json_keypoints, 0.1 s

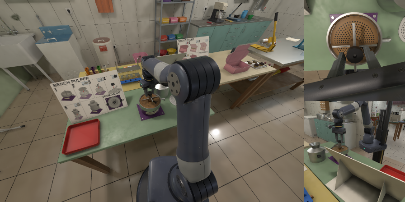R 523 197 186, 2 0 -100, 59 -81 1, 43. Camera 19 158 675, 66 3 -75, 5 -100 0
{"arm": {"points": [520.6, 197.6, 306.3, 504.4, 222.7, 185.9, 541.5, 171.9, 186.8]}}

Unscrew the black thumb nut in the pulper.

{"arm": {"points": [520.8, 197.6, 305.6, 517.8, 228.2, 185.4, 527.8, 166.1, 185.8]}}
